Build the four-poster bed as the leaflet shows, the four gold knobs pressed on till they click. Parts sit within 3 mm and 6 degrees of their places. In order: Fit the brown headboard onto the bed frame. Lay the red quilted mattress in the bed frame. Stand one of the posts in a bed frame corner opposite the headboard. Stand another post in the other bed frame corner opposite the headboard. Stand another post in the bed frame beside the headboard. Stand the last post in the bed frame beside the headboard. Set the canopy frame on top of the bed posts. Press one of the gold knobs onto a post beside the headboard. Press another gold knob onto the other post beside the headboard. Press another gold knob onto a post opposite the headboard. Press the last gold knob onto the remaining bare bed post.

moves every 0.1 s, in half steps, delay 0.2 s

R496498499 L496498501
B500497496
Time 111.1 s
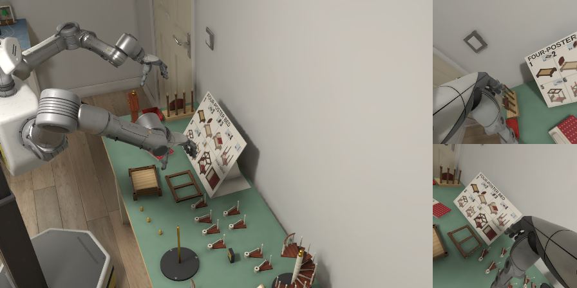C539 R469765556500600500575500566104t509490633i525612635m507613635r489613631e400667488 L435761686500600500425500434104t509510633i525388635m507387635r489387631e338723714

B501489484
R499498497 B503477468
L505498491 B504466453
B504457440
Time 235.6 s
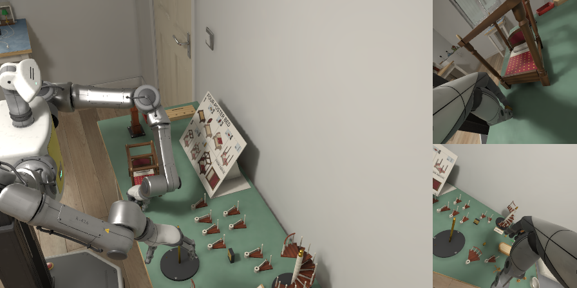C539 R472765450500600500597500526104t509490633i525612635m507613635r489613631e380666419 L431837562500600500577500436001t516462635i517437636m507453580r489456571e438734606

L492472499498502499500t501494499i501505499r500500497
L478448497498504499500m500500497r500500497
L458428492500508500500m500500497
L445416488502510501500
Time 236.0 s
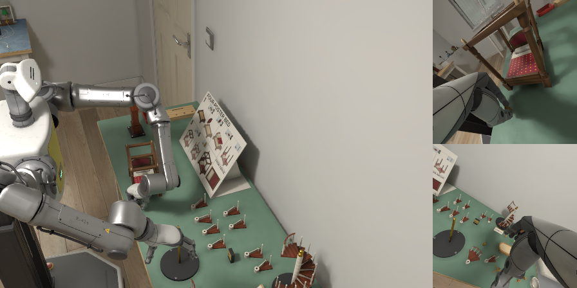C539 R472765450500600500597500526104t509490633i525612635m507613635r489613631e380666419 L429832561500600499576499435000t517461634i517437636m507453577r489456568e438730607

L437412485502510501500
L436408489499510502500
L437406498499512502500
L443412519499512502500m500500499r500499499
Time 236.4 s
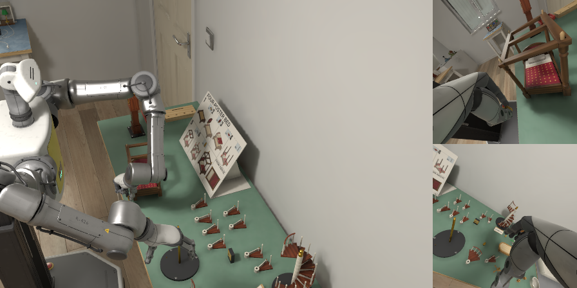C539 R472765450500600500597500526104t509490633i525612635m507613635r489613631e380666419 L417814558501600500571499430000t517461635i517437636m507452574r489456567e437717607

L452418543501510503500e480432535
L465432571501510503500
L480448590501510503500
L494464606501512503500
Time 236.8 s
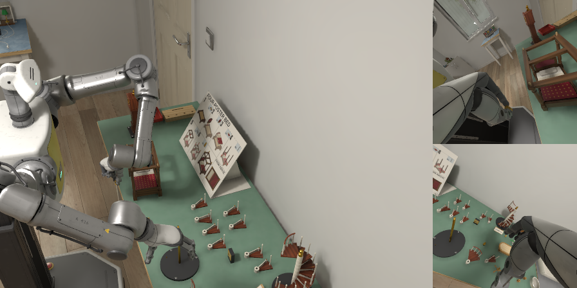C539 R472765450500600500597500526104t509490633i525612635m507613635r489613631e380667419 L408797566501600499565499424000t517461635i517437636m507452574r489455566e433702614

L504476611502512501500
L510484613502510501500
L512490614502510501500e446478598
L513492610502512501500
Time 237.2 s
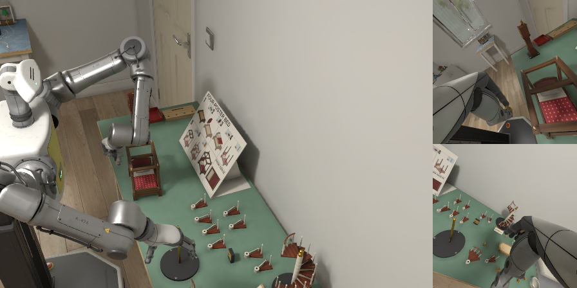C539 R472765450500600500597500526104t509490633i525612635m507613635r489613631e380667419 L408791588500600499558499419000t517461635i517437636m507452574r489455566e424696636

L513490606503512499500
L510492588503508499500
L506496563502506501500
L504500539
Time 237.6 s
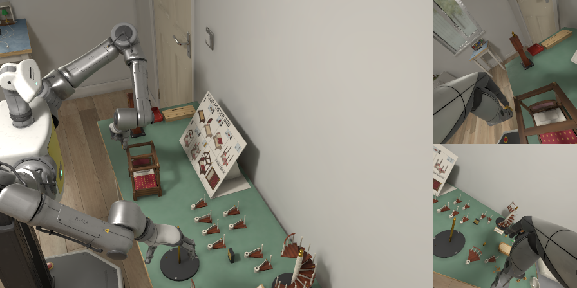C539 R472765451500600500597500526104t509490633i525612635m507613635r489613631e379667419 L411789609500600499552499415000t517461635i517437636m507452574r489455566e411693654

L500500519
hold
hold
hold
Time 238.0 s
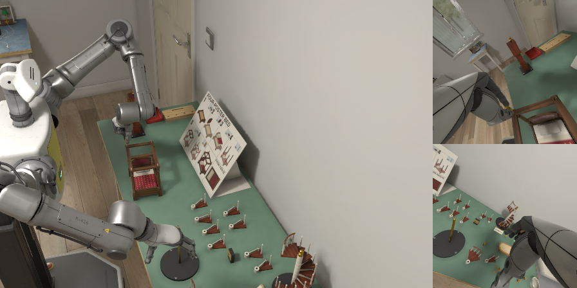C539 R472765450500600500597500526104t509490633i525612635m507613635r489613631e380667419 L412789614500600499551500414000t517461635i517437636m507452574r489455566e408693657

L498502499504500499500
L498504499507500498500
L500508500
L498510499
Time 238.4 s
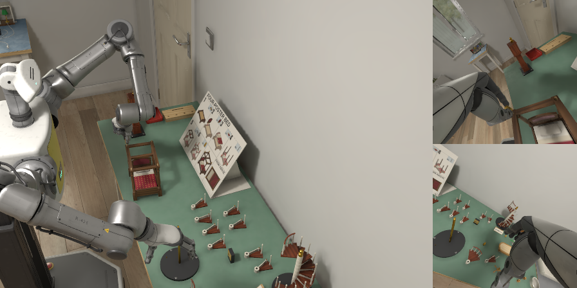C539 R472765450500600500597500526104t509490633i525612635m507613635r489613631e380667419 L412790614500600502551502414000t517461635i517437636m507452574r489455566e410693655

L497512501
L497510503
hold
L497502501
